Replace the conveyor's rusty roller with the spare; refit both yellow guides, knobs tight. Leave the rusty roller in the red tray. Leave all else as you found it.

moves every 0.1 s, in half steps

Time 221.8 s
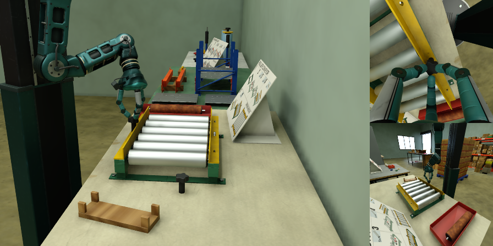C518 R456599574500600501450499586023t500481653i517510653m483510653e396554548

R501496498498420499500i501501500m499501500
R499498497500396500500i499499499m501499499
R498498499501392498500
R500498500501396498500m501499499
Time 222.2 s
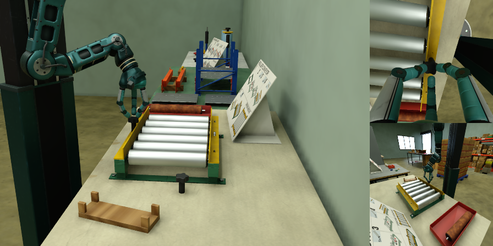C518 R455598574499600499407499536023t500481653i517510653m483510653e386550543

R500500500501406498500
R502504501503428499500
R502514501503462499500
R501518498501504498500
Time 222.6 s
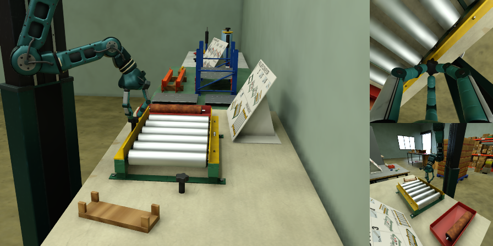C518 R456599574500600499401500485022t500481653i517510653m484510652e378548546

R498516499500548500500
R498514499499576502500
R501514498499594502500
R501514498500608500500
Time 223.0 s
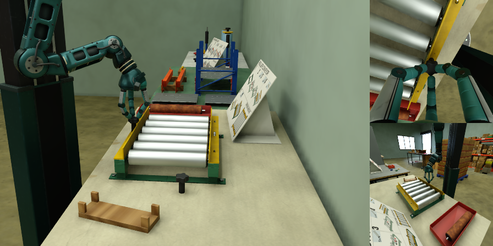C518 R455599574499600500405499531021t500481653i516509652m484509652e385550543

R500514500498614499500
R500512500497612501500m499500502
R500504500497576501500i502501502
R501494498
